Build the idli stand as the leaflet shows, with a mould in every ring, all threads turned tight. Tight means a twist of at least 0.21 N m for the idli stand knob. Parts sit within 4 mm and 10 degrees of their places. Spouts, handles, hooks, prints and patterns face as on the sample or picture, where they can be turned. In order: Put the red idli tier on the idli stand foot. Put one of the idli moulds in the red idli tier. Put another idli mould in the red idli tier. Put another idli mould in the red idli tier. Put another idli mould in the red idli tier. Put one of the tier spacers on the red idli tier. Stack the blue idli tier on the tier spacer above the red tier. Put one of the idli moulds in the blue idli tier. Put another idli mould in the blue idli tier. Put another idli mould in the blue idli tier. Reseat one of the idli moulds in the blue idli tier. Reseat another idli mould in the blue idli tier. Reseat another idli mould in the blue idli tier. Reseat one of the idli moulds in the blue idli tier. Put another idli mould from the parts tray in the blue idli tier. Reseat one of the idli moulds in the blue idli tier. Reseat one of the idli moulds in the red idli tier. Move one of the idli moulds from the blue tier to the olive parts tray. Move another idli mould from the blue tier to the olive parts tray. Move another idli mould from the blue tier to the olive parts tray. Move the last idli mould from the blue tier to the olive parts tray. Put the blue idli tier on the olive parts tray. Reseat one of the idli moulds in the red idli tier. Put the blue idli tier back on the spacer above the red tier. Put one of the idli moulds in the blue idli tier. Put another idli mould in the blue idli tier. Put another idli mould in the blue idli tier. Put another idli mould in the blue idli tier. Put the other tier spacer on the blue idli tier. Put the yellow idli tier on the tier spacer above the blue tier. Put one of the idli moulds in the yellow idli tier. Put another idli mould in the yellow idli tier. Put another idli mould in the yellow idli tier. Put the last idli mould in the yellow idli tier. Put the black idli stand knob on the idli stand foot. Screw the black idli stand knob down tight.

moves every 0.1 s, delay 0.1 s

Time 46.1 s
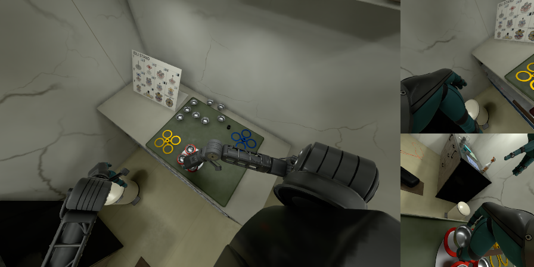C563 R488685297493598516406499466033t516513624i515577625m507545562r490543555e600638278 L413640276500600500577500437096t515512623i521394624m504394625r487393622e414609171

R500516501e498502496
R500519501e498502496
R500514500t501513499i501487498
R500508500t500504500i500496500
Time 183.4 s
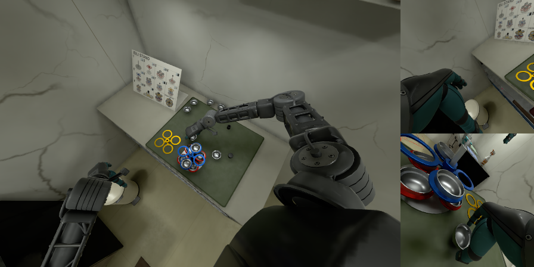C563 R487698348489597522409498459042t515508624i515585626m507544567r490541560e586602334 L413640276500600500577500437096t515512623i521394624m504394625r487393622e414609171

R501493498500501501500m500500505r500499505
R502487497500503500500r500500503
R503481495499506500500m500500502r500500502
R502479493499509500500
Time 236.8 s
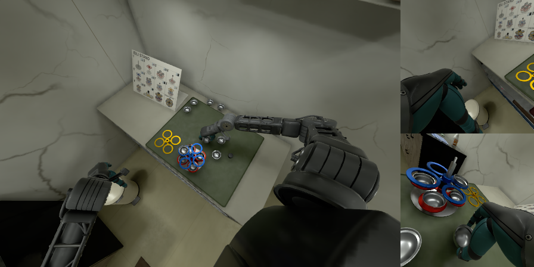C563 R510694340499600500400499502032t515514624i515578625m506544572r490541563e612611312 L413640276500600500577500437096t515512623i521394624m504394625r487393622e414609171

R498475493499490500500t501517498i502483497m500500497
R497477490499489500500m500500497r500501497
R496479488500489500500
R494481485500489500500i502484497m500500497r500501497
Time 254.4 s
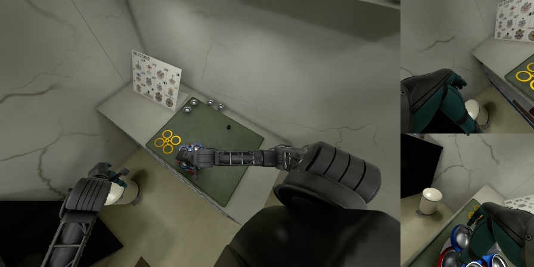C563 R479682300498600501409498542044t515506625i515586626m507544569r490540562e593637293 L413640276500600500577500437096t515512623i521394624m504394625r487393622e414609171

R500499500500503500500r500500503
R500499500500507500500t500496500m500500502
R500499500500509500500
R499500500500509500500
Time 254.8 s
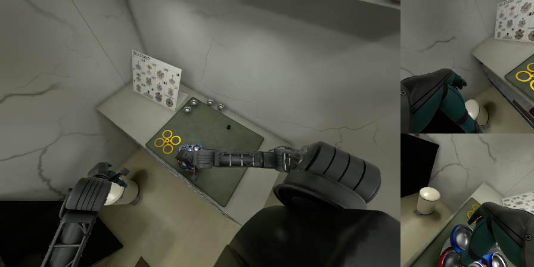C563 R479682300498600501412498548052t515501625i515592626m507544574r490540565e593638291 L413640276500600500577500437096t515512623i521394624m504394625r487393622e414609171

R499502500500508500500
R500504500500508500500e497503492
R500506500
R500507500
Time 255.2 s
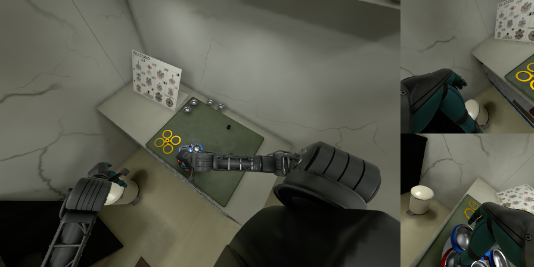C563 R479683300498600501418498557052t515501625i515592626m507544574r490540566e591640287 L413640276500600500577500437096t515512623i521394624m504394625r487393622e414609171

R501505499
R502502498
R503500498
hold
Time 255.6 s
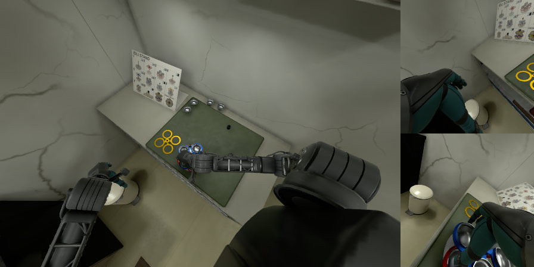C563 R480685299498600501418498557052t515501625i515592626m507544574r490540566e592640286 L413640276500600500577500437096t515512623i521394624m504394625r487393622e414609171

R502499499
hold
R501500499
hold
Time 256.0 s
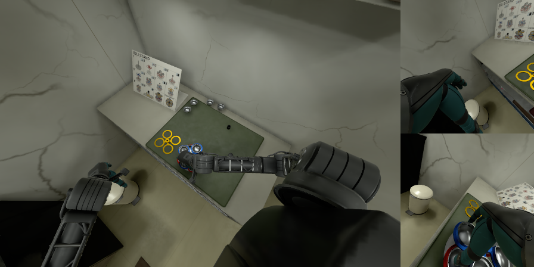C563 R480685299498600501418498557052t515501625i515592626m507544574r490540566e592640286 L413640276500600500577500437096t515512623i521394624m504394625r487393622e414609171

hold
R501500500
R502500499
R502500499
R502500499
R501500499
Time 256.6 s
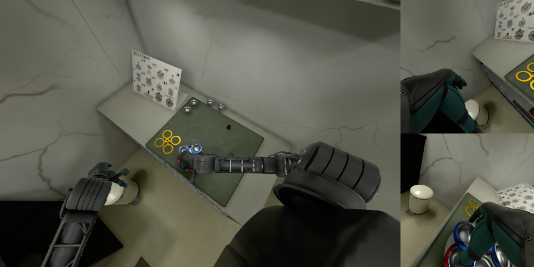C563 R481685298498600501418498557052t515501625i515593626m507544574r490540566e593640285 L413640276500600500577500437096t515512623i521394624m504394625r487393622e414609171

hold
hold
R498500502
R496498503
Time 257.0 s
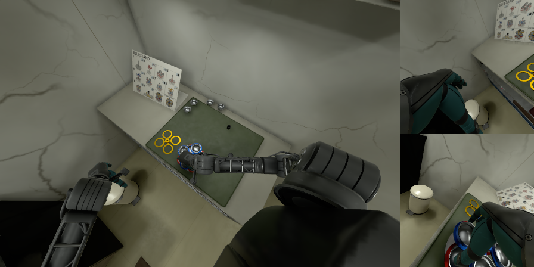C563 R481685298498600501418498557052t515501625i515593626m507544574r490540566e593640285 L413640276500600500577500437096t515512623i521394624m504394625r487393622e414609171

R496494503
R498488501
R500481501
R501474501500501500500t500505500i500495500
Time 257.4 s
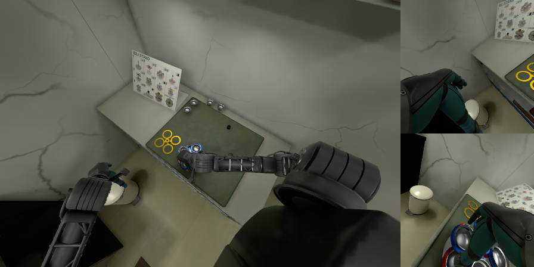C563 R480682299498600501418498557052t515501625i515593626m507544574r490540566e592640286 L413640276500600500577500437096t515512623i521394624m504394625r487393622e414609171

R503470503500502500500t500511500i500489500
R505469505499503501500t500511500i500489500
R509472509499504501500t500510500i500489500
R513477512499505501500t500510500i500488500
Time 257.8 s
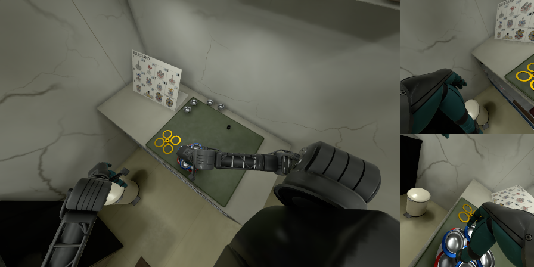C563 R481670301497600500420498560037t515511625i515582626m507544574r490540566e592640287 L413640276500600500577500437096t515512623i521394624m504394625r487393622e414609171

R516483516500505500500t500509500i500495500
R519488519500506500500t500507500i500495500
R523494523499506501500t500502499i501494499
R527500525499507501500t500502500i500497500
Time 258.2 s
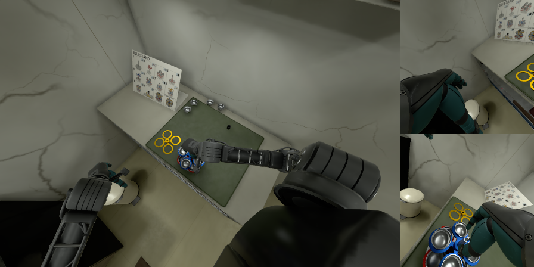C563 R488663307497600500425498566023t515521625i515573626m507544574r490540566e596637289 L413640276500600501577500437096t515512623i521394624m504394625r487393622e414609171

R531505530499509502500t500504499i500495499e531482501
R534508533499511502500t500501500i500501500
R538510537498512502500i500501500
R540511538498512502500
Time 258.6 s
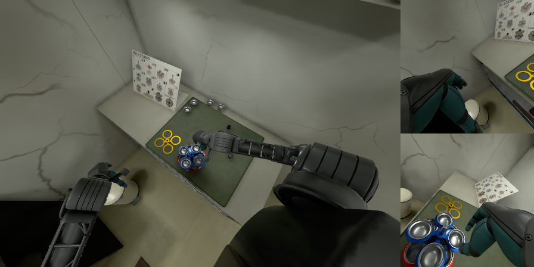C563 R500665319494600499434497575018t515523624i515570625m507544574r490540566e608630289 L413640276500600501577500437096t515512623i521394624m504394625r487393622e414609171

R541512539498513502500
R541512539499514502500
R541512540499514502500
R541512539499513502500
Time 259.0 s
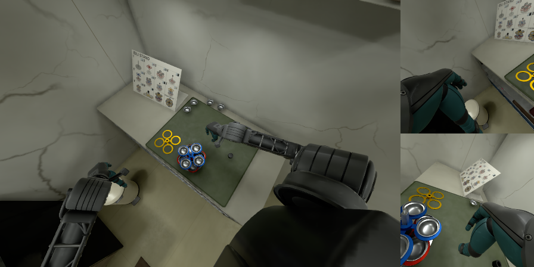C563 R516670335490599497449498586020t515522624i515571625m507544574r490540566e619623284 L413640276500600501577500437096t515512623i521394624m504394625r487393622e414609171

R541512539499513502500e512489491
R541512539499513502500
R539512538498512502500
R537513536498511502500
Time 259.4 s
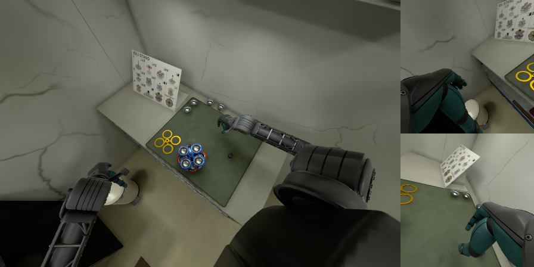C563 R533675351487599497465498594020t515522624i515571625m507544574r490540566e624619280 L413640276500600501577500437096t515512623i521394624m504394625r487393622e414609171

R532515531499510502500
R528518527500509501500
R523522522500507501500
R518524518499506501500
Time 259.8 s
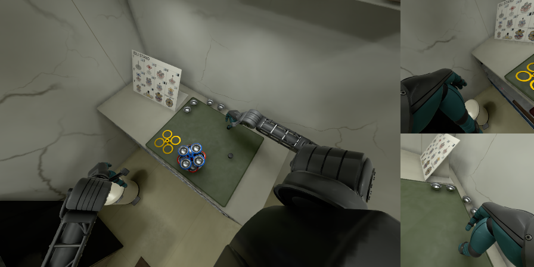C563 R545681363484599497478499597020t515522624i515571625m507544574r490540566e624619279 L413640276500600500577500437096t515512623i521394624m504394625r487393622e414609171

R513527512499505501500e494507501
R507526506500505500500e492509500
R503518502e494507499
Re497503499
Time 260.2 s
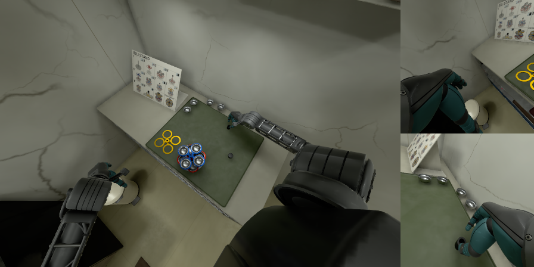C563 R550691368483598497484500599020t515522624i515571625m507544574r490540566e622621279 L413640276500600500577500437096t515512623i521394624m504394625r487393622e414609171

hold
hold
hold
R500507501
R501514501
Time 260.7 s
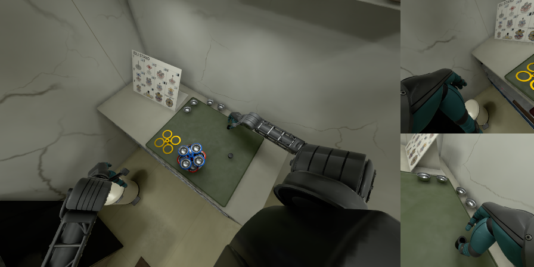C563 R550692368483599497485500599020t515522624i515571625m507544574r490540566e621622279 L413640276500600500577500437096t515512623i521394624m504394625r487393622e414609171

R501517501
R501515500t500504500i500496500
R501511500
R500506500t500504500i500495500
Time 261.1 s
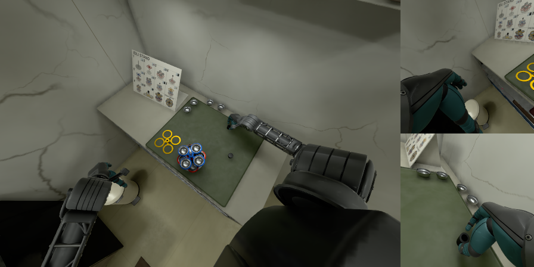C563 R550698368483599497485500599019t515523624i515570625m507544574r490540566e619624279 L413640276500600500577500437096t515512623i521394624m504394625r487393622e414609171

R500503500t500504500i500495500
Rt500504500i500495500
R500500500t500504500i500495500
Rt500502499i500497499
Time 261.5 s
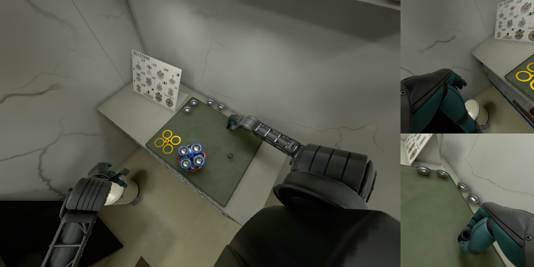C563 R550700368483599498485500599012t515527624i515565626m507544574r490540566e619625279 L413640276500600500577500437096t515512623i521394624m504394625r487393622e414609171

Rt500507498i501493498m500500498r500500498
R500499500t501512497i502489496m500500497r500500497
R500494500500498500500t501512497i502489497m500500497
R499487499500495500500t501513496i502487496m500500497r500500497
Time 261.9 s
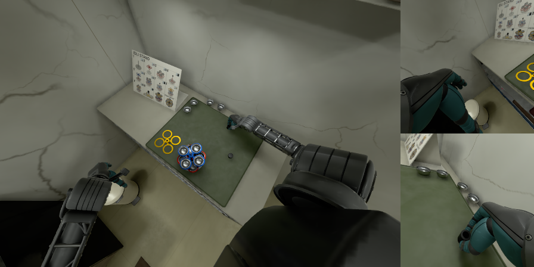C563 R550700368483599497485500599010t515528624i516563625m507544572r490540564e619625279 L413640276500600500577500437096t515512623i521394624m504394625r487393622e414609171

R493482495500491500500m500500497r500500497
R486480489500488500500t500508498i500492498m500500497
R479481482500485500500t500505499i500494498m500500497r500501497
R476482478499482500500m500500497
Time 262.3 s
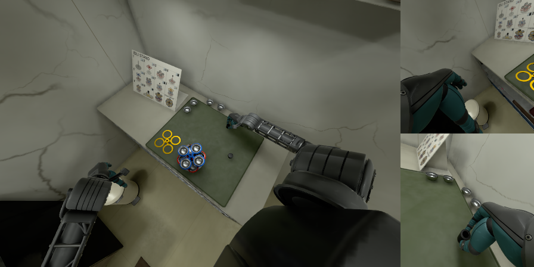C563 R548693366484599496474500597009t515529624i515563625m507544568r490540560e623620282 L413640276500600501577500437096t515512623i521394624m504394625r487393622e414609171

R475483478499481500500
R475484479500480501500i501494499r500501499
R475486479500480501500
R476487479500480500500
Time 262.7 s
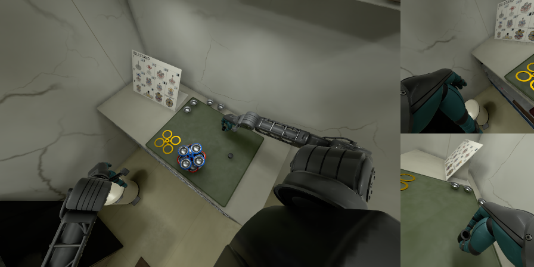C563 R538686357485599491450500587010t515528624i515563625m507544566r490541558e627612288 L413640276500600500577500437096t515512623i521394624m504394625r487393622e414609171

R477487480500481500500
R476487481500481500500e499474532
R476487480499481500500e496473534
R476487480499480500500
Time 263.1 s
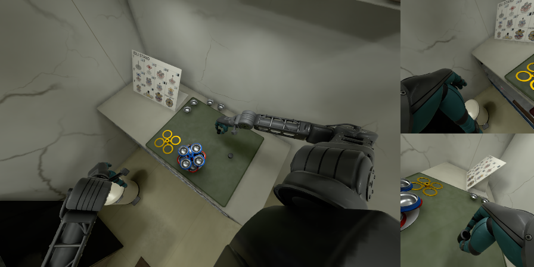C563 R529681348488599488429500570010t515528624i515563625m507544565r490542558e628603299 L413640276500600500577500437096t515512623i521394624m504394625r487393622e414610171

R475487479500480501500
R473486478500480501500
R472485477500481500500
R470484476500481500500
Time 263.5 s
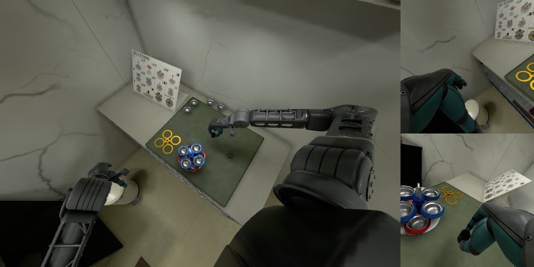C563 R519676340492599485412500548010t515528624i515563625m507544565r490542558e624593312 L413640276500600500577500437096t515512623i521394624m504394625r487393622e414609171

R467482472499483500500
R465481468499486500500
R462480465499492500500
R460480463
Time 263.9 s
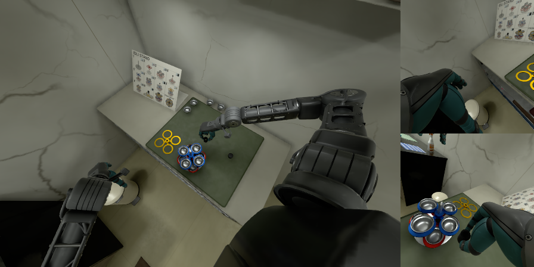C563 R506669329496599483404500526010t515528624i515563625m507544565r490542558e616589322 L413640276500600500577500437096t515512623i521394624m504394625r487393622e414609171

R461481466
R466484470
R474491477
R482497484
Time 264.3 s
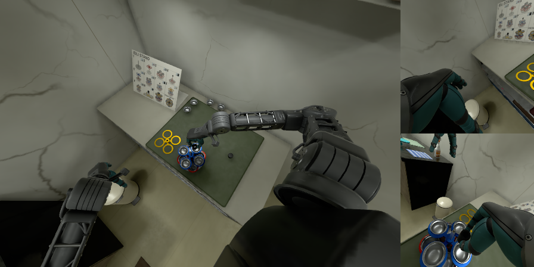C563 R491662315496598483403501524010t515528624i515563625m507544565r490542558e607608319 L413640276500600500577500437096t515512623i521394624m504394625r487393622e414609171

R491500492
hold
hold
hold
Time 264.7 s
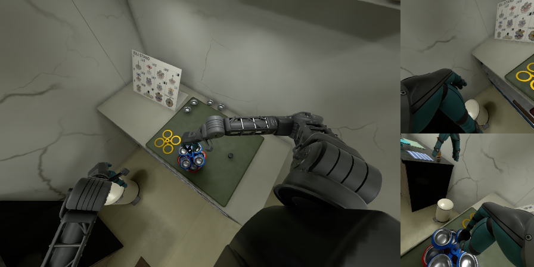C563 R487661311496598483403500524010t515528624i515563625m507544565r490542558e603614318 L413640276500600500577500437096t515512623i521394624m504394625r487393622e414609171

hold
R501504501
R502509501
R502512500
R501512500
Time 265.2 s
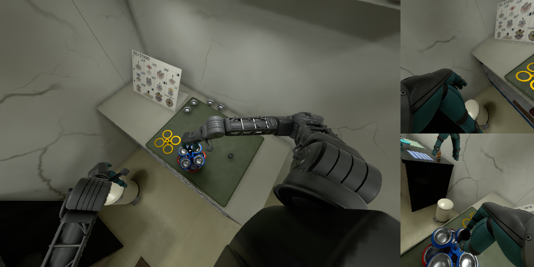C563 R487663311496598483403500524010t515528624i515563625m507544565r490542558e603614317 L413640276500600500577500437096t515512623i521394624m504394625r487393622e414609171

R500512501
R500514500
R500518500
R500522499
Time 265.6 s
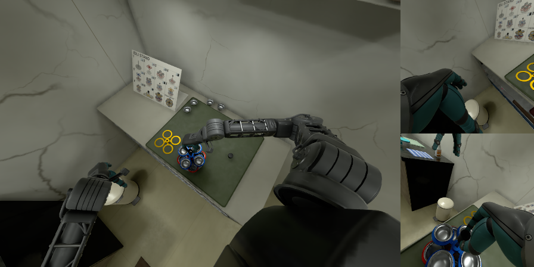C563 R487667311496598483403500524010t515528624i515563625m507544565r490542558e603615316 L413640276500600500577500437096t515512623i521394624m504394625r487393622e414609171

R500521500
R500516500t501504499i501495499
R500509500t500501500i500498500
Rt500499500i500501500
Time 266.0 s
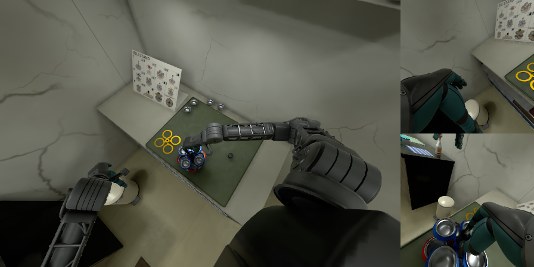C563 R487675311496598483403500524010t515528624i515563626m507544565r490542558e603618314 L413640276500600500577500437096t515512623i521394624m504394625r487393622e414609171

Rt500497500i500503500
Rt500496500i500504500
hold
Rt500499500i500503500m500499503r500499503
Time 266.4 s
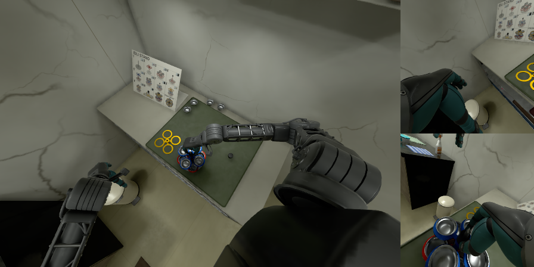C563 R487676311496598483403500524015t515525624i515566626m507544565r490542558e603618314 L413640276500600500577500437096t515512623i521394624m504394625r487393622e414609171

Rm500500506r500499505
R500497501t500498500i500503499m500500506r500499506
R501490503m499500505r500499505
R500486508
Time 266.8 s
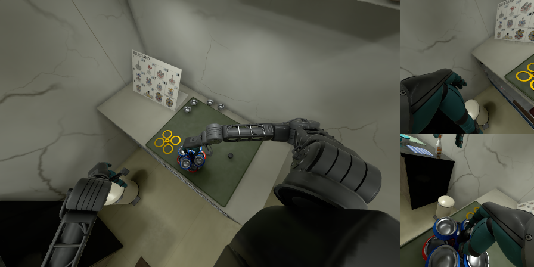C563 R487676311496598483403500524018t515524624i515570626m507543571r490541562e603618314 L413640276500600500577500437096t515512623i521394624m504394625r487393622e414609171

R498488514m500500502
R496495520t500498500i499502500r500500501
R494502524
R490506524
